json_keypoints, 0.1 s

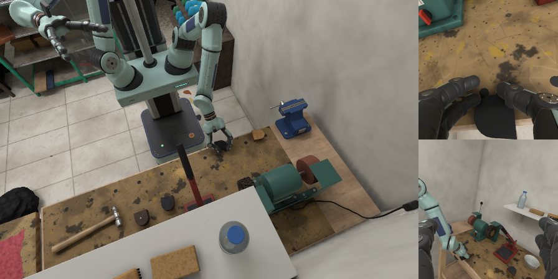R 337 -202 571, 76 65 -7, 65 -75 13, 152, tips 0 -92 177, 15 90 178, -15 90 178. L 675 207 26, 66 11 -74, -5 -98 -20, 24, tips 0 23 176, 15 -22 178, -15 -23 178. Camera 1141 -20 1081, -45 15 -88, 36 93 -3
{"right": {"points": [245.5, -279.3, 579.0, 280.8, -137.2, 559.5, 392.6, -266.3, 582.1], "thumb": [0.0, -91.8, 176.7], "index": [15.2, 90.1, 178.2], "middle": [-15.2, 90.1, 178.2]}, "left": {"points": [595.9, 192.9, 114.9, 674.1, 185.2, 21.6, 676.3, 227.9, 30.2], "thumb": [0.0, 23.4, 176.2], "index": [15.2, -22.1, 177.7], "middle": [-15.2, -23.1, 177.7]}}

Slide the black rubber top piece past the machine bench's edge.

{"right": {"points": [245.6, -279.3, 579.2, 280.9, -137.2, 559.6, 392.7, -266.3, 582.2]}, "left": {"points": [585.6, 188.9, 120.2, 663.4, 185.8, 26.9, 665.7, 223.4, 35.6], "thumb": [0.0, 21.0, 175.0], "index": [15.2, -19.5, 176.7], "middle": [-15.2, -20.1, 176.7]}}
